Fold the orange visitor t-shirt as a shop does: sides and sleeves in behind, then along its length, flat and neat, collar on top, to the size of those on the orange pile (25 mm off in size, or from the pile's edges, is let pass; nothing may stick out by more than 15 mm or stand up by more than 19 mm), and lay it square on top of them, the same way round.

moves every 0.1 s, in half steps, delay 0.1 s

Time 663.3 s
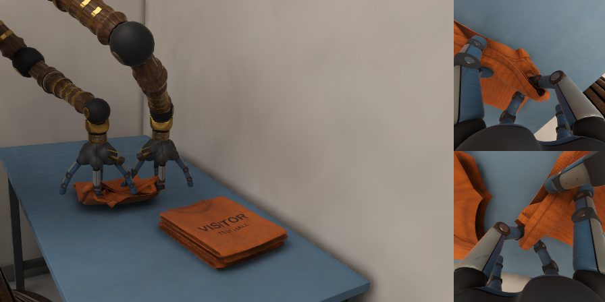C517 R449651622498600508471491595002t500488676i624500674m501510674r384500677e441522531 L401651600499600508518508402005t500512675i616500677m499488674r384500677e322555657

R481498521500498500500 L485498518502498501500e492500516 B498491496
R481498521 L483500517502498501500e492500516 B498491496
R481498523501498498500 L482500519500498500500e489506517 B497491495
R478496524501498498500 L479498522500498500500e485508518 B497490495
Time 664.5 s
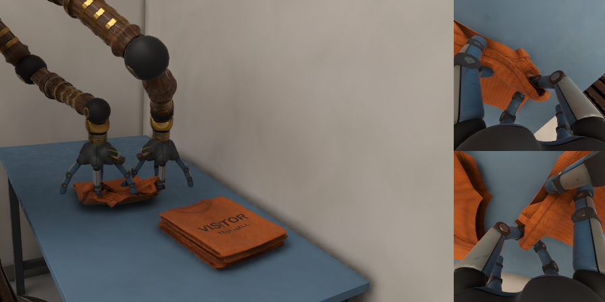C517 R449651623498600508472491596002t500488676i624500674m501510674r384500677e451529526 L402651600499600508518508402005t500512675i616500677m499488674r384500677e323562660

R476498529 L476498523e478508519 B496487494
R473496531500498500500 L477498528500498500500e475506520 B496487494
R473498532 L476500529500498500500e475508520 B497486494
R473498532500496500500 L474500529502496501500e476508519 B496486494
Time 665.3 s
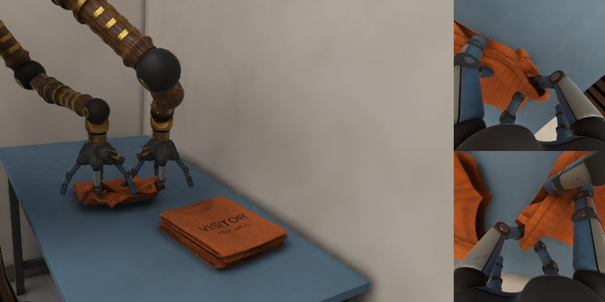C517 R449651623498600508472492595002t500488676i624500674m501510674r384500677e459536523 L402651600499600508519508402005t500512675i616500677m499488674r384500677e322567660

R472498534 L474498529501498503500 B496485493
R471498536500498500500 L475500531501498503500e477502521 B496485493
R471498536502496501500 L473500532500496500500e473504522 B496484493
R469498535 L473498532500496500500e469506520 B496484493
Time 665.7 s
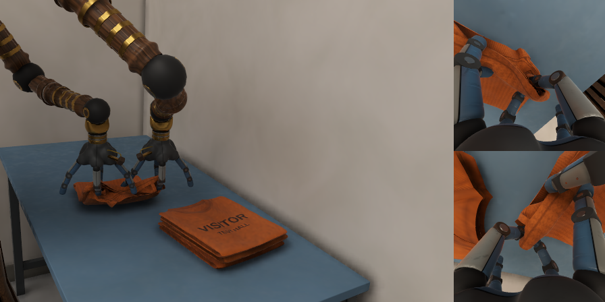C517 R449651623498600508471492595002t500488676i624500674m501510674r384500677e463539522 L402651600499600508519508402005t500512675i616500677m499488674r384500677e321569659

R469498537500498500500 L472498530e471504519 B496484493
R471498538500496500500 L471498532502498501500e471502519 B496484493
R471498538 L472498534502496501500 B495484493
R469498537501498498500 L473500532501496503500 B495484492
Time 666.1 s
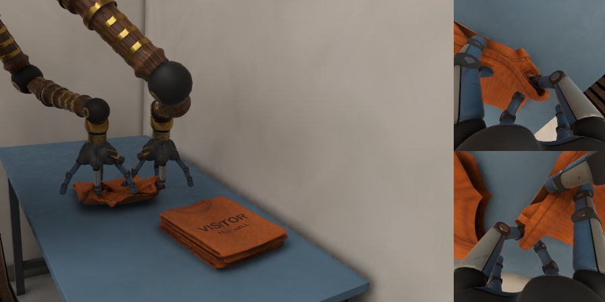C517 R449651623497600508471491595002t500488676i624500674m501510674r384500677e467543521 L402651600499600508519508402005t500512675i616500677m499488674r384500677e320570658

R469496537501498498500 L473498532501496503500 B496484492
R469496537500496500500 L470498534500496500500 B496483493
R469500537500496500500 L472500534 B495483493
R470498540 L473500532502498501500 B495484492
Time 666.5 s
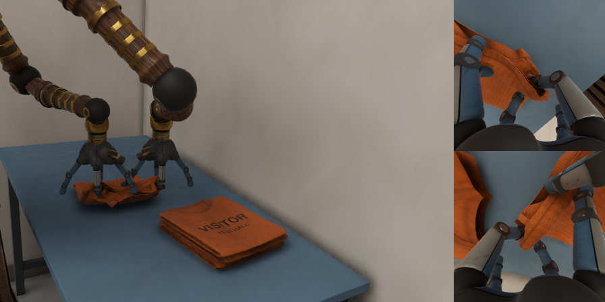C517 R449651622498600508471492595002t500488676i624500674m501510674r384500677e471547520 L402651600499600508519508402005t500512675i616500677m499488674r384500677e319571656

R470498540500498500500 L472498534502496501500e476494525 B496484492
R469498537500496500500 L469498535 B496483493
R469498537501496498500 L472498534499496502500 B495483493
R468498539501496498500 L473498532 B495483492
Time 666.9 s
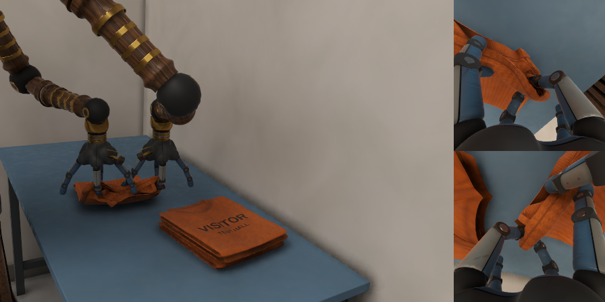C517 R449651623498600508471492595002t500488676i624500674m501510674r384500677e473550520 L402651600499600509519508402005t500512675i616500677m499488674r384500677e319570657

R468498539 L471498532502498501500 B496483492
R469498537502498501500 L470500534502496501500 B496484492
R468498539502496501500 L472500534499496502500 B495484493
R470496540 L472498534499496502500 B495483493
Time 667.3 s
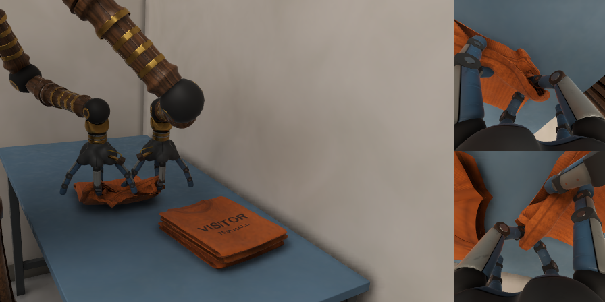C517 R449651622498600508472491595002t500488676i624500674m501510674r384500677e475553519 L402651600499600509519509402005t500512675i616500677m499488674r384500677e320569656

R469498537501496498500 L470498534e474486529 B496483493
R469498537 L471498532500498500500e473486531 B496484492
R468498539500498500500 L473500532500496500500e472488528 B495484492
R471498538500496500500 L472500534 B495484493
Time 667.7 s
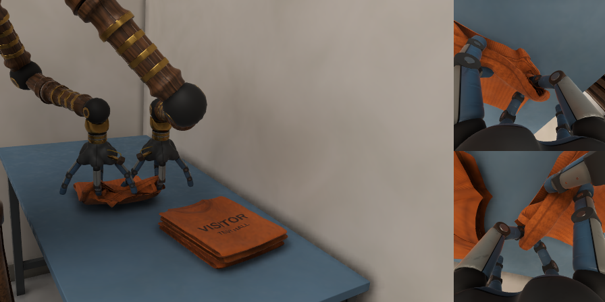C517 R449651623498600508472492596002t500488676i624500674m501510674r384500677e477556519 L402651600499600509519509402005t500512675i616500677m499488674r384500677e320566656

R469498535 L471498532499496502500 B496484493
R469498537503498499500 L471498532 B496484492
R471498538502498501500 L473498532500498500500 B496484493
R471498536500496500500 L475500533502496501500 B496484493
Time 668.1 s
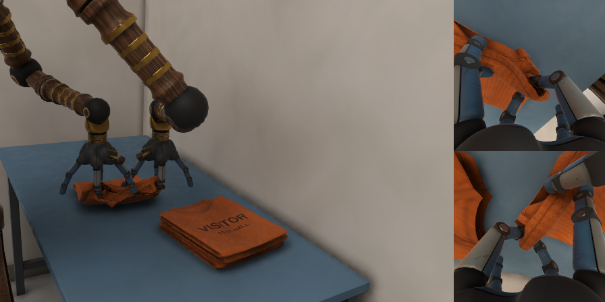C517 R449651623498600509472491595002t500488676i624500674m501510674r384500677e478557519 L402651600499600508519508402005t500512675i616500677m499488674r384500677e320564656

R472498534e493498547 L473500532 B496484493
R472498534503498499500 L474498529499498502500 B496484493
R472498534503496499500 L474498529500498500500e474480524 B496485493
R473498532 L473500531500496500500e474480522 B496485493
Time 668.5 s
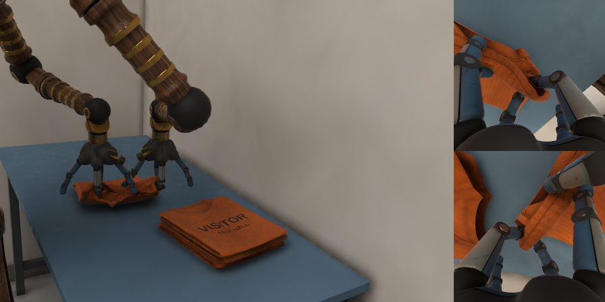C517 R449651623498600509471491595002t500488676i624500674m501510674r384500677e480557519 L402651600499600509519509402005t500512675i616500677m499488674r384500677e321561655

R472498534500498500500 L473498531e473482520 B496485493
R475498533500498500500 L476498529500498500500e474484518 B496486494
R473498531502496501500 L479500528500496500500e477484517 B496486494
R473498531 L477500528 B496486493
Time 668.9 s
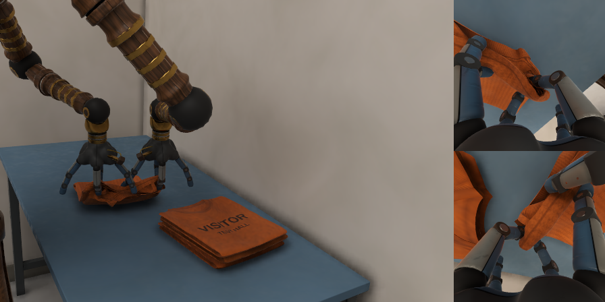C517 R449651623498600508471491595002t500488676i624500674m501510674r384500677e480557520 L402651600499600508519508402005t500512675i616500677m499488674r384500677e321556654

R475498531 L476498525500498500500 B496486493
R476498529500498500500 L477498526500498500500 B496486494
R476498529501496498500 L479498526500498500500 B497487494
R478498530 L478498524499498502500 B497487494
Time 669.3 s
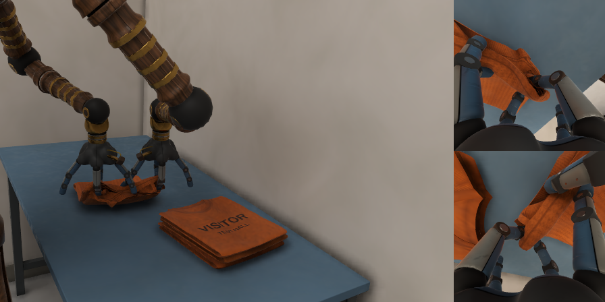C517 R449651622498600508471492595002t500488676i624500674m501510674r384500677e480557520 L402651600499600508519508402005t500512675i616500677m499488674r384500677e321553653

R477498528502498501500 L477500526501496503500 B497487495
R477498526 L480500524 B496488495
R480498524500498500500 L481498521500498500500e482482514 B496488494
R480498524501496498500 L480498520e482482514 B497488494
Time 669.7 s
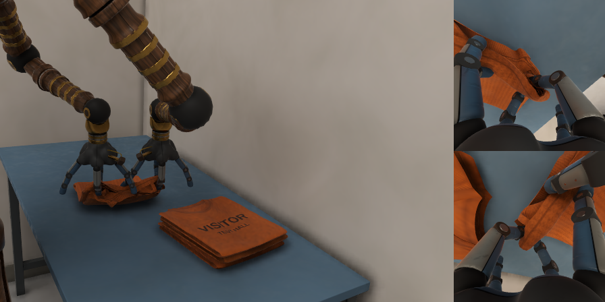C517 R449651623498600508472492596002t500488676i624500674m501510674r384500677e480557520 L402651600498600508519509402005t500512675i616500677m499488674r384500677e321550651

R478498524 L481498521500498500500e481484512 B497489495
R482498525502498501500 L483498521e481486510 B497489495
R483498523 L483498521500498500500e481486510 B497489495
R481498521502498501500 L483498517500496500500e484488509 B498490496
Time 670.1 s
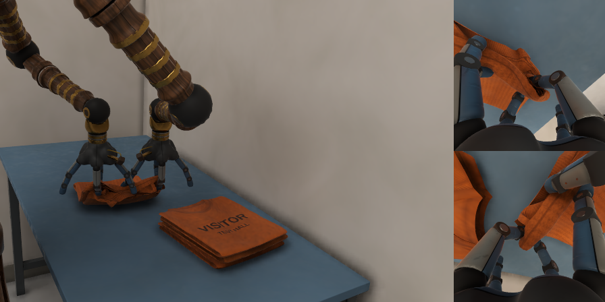C517 R449651622498600508471492595002t500488676i624500674m501510674r384500677e480555520 L402651600499600508519508402005t500512675i616500677m499488674r384500677e321545649

R482496519 L484498515 B498490496
R486496520500498500500 L485500518 B497490496
R485498518 L487500517 B497491496
R483498517 L486498514500498500500 B498492496
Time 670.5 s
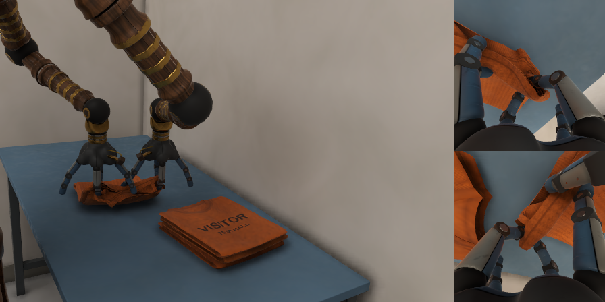C517 R449651623498600508471492595002t500488676i624500674m501510674r384500677e480554520 L401651600499600508519508402005t500512675i616500677m499488674r384500677e321543648

R485498516503498499500 L486498514 B498492496
R488498515 L488498515 B498492496
R488498515500498500500 L489498513502498501500 B498493496
R486498514 L489498511 B498493497
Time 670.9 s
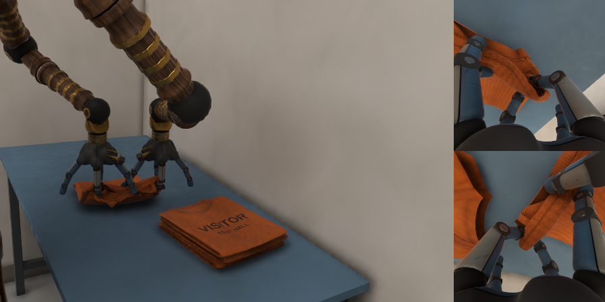C517 R449651622498600509471491595002t500488676i624500674m501510674r384500677e480554520 L402651600499600508518508402005t500512675i616500677m499488674r384500677e321541646

R489498513 L488498510500498500500 B498493497
R489498511 L488498508 B498494497
R490496509502498501500 L490498509e495488507 B499495498
R492498510 L492498510e497488507 B499495498
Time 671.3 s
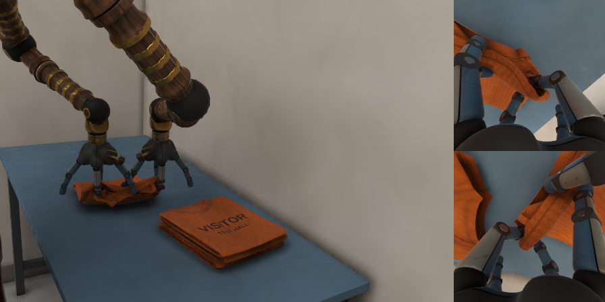C517 R449651622498600508472492595002t500488676i624500674m501510674r384500677e479553520 L401651600499600508519508402005t500512675i616500677m499488674r384500677e321540644

R494498511 L493500508500498500500e496492505 B499495498
R493498508 L493500506 B499495498
R494496504 L494498504 B499496498
R495498502500498500500 L495498502 B499497498
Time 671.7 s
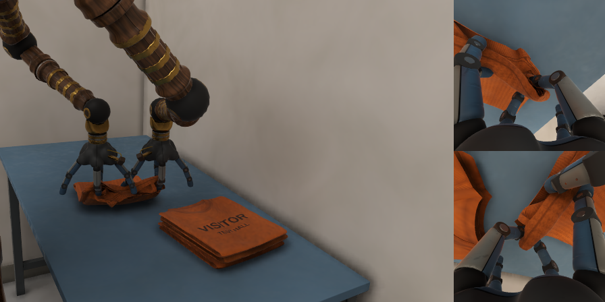C517 R449651623498600509472491595002t500488676i624500674m501510674r384500677e478552520 L402651600499600508519508402005t500512675i616500677m499488674r384500677e322538643

R494498504 L495498502 B499497499
R494498504 L494498504 B499497499
R496498500
R498498499 L498498499 B500499499
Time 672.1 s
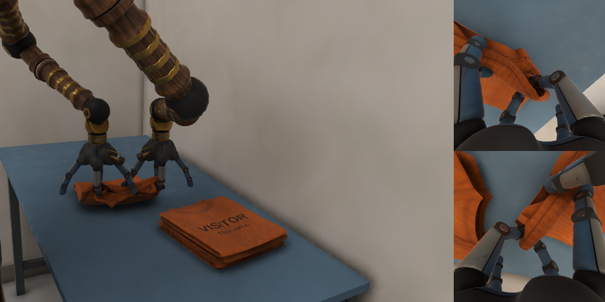C517 R449651622498600508471491595002t500488676i624500674m501510674r384500677e478551520 L401651600499600508519508402005t500512675i616500677m499488674r384500677e322537643

R498498499 L498498499
R498498499 L498498499
hold
hold
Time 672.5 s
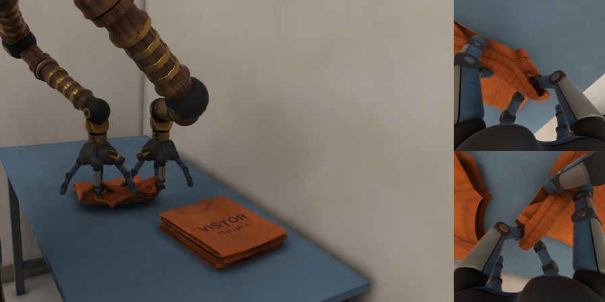C517 R449651623498600508471491595002t500488676i623500674m501510674r384500677e478551520 L402651600499600508519508402005t500512675i616500677m499488674r384500677e322537643

hold
R510484495502496501500 L515486489502496501500
R522470493504492501500 L532476478504492501500
R530466490504492501500 L540474473504490501500
R532470489504492501500 L543474471504490501500
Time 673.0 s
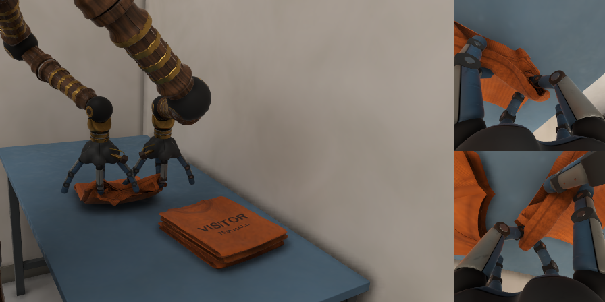C517 R451648622497599510469490594002t500488676i623500675m500510674r384500677e480551518 L405648598498600509521509403005t500512675i616500677m499488674r384500677e324539642

R534470489504490501500 L543474471506490500500e545524489
R534470489502490501500 L545476472506490500500
R538472489502492501500m500469475 L549478474504490501500
R541474488502492501500 L551478472502490501500
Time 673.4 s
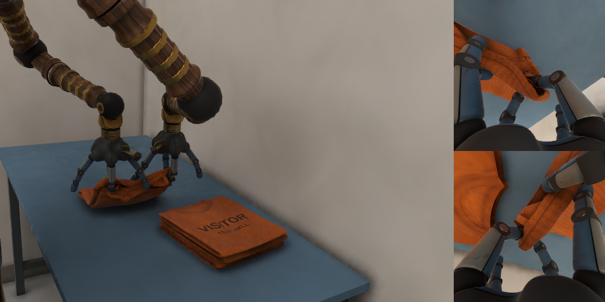C517 R459642620496599512462487592002t500488676i623500675m500510674r384500677e487549513 L415643593497599512529513405005t500512675i616500677m500488674r384500677e334545639

R544476487501492503500 L555480467502490501500e555526480
R546478485499490502500 L559480469502490501500e560524478
R551478483500490500500 L565480469503490499500e561526474
R556478483500490500500 L570482467501490498500e565528469
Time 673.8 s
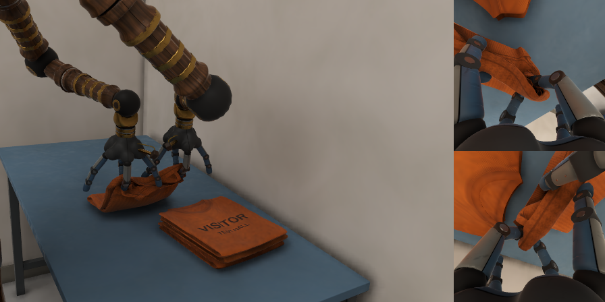C517 R468637618494599513456486589002t500488676i623500675m500510674r384500677e492547508 L427639587494599513536514408005t500512675i616500677m500488674r384500677e345551634

R563480481500490500500e530478488 L576482465500488500500e571526465
R565482480500490500500 L580480464500488500500e579522462
R568482479500490500500 L583482463503490499500e579516462
R569484475500490500500 L581484462503490499500e581510462
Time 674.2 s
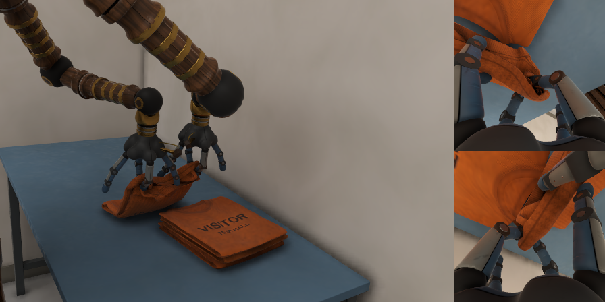C517 R482632615493599512449486585002t500488676i623500675m500510674r384500677e499543504 L444635580493599512544514411005t500512675i616500677m500488674r384500677e361557626

R568484472500492500500 L576486463501492498500e577504465
R565486471500494500500 L573488461501494496500e572500468
R561488470 L565488463e569494471
R558490466 L561488463e566490474
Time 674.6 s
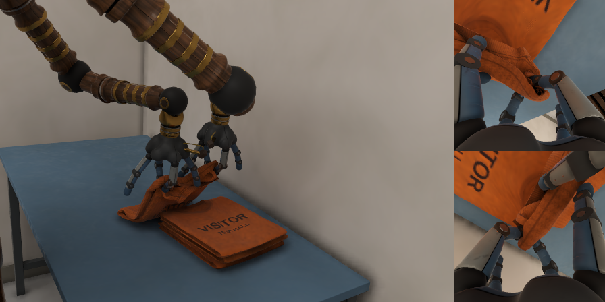C517 R498629609492599512444485581002t500488676i623500675m500510674r384500677e505540498 L462632572492599512550515415005t500512675i616500677m501488674r384500677e379558617

R557488464498502499500 L558488464e564488473
R557488462 L555490463499502497500e559486473
R558490460501502498500 L553490462499504497500e557482473
R557492457501504498500 L552492464e556482472
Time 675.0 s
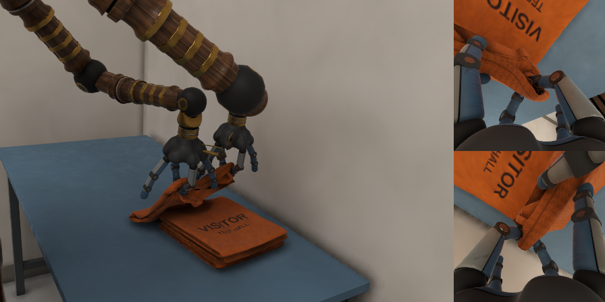C517 R511627601492599511444486582002t500488676i623500675m500510674r384500677e509538491 L475630563492599512550515415005t500512675i616500677m501488674r384500677e393556611

R556492455500506500500 L550492463501504498500e554482471
R554492454500506500500 L547492462499508497500e552482471
R553494452498508499500 L542494463499510497500e547480471
R548496452498508499500 L536494467501508498500e542480473
